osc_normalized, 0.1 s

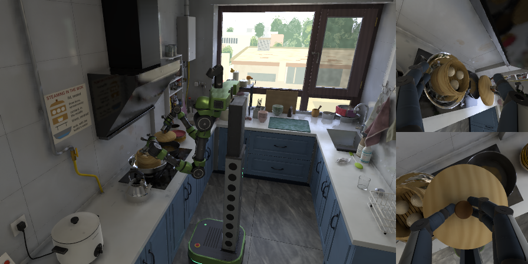R 565 -200 535, 39 -13 -91, -31 -95 0, 20, tips 0 -19 145, 12 18 145, -12 19 146. L 549 199 596, 74 -52 -43, -7 -69 72, 120, tips 0 69 146, 12 -68 147, -12 -68 147. Base. Camera -356 1823 1437, 27 -89 -38, -96 -29 0

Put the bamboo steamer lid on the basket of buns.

[0.000, 0.000, 0.000, 0.000, 0.000, 0.000, 0.91, 0.000, 0.000, 0.000, 0.000, 0.000, 0.000, 0.000, 0.000, 0.000, 0.000, 0.000, 0.000, 0.000, 0.000, 0.000, -0.90, 0.000, 0.000, 0.000, 0.000, 0.000, 0.000, 0.000, 0.000, 0.000, 0.015, 0.015, 0.010]
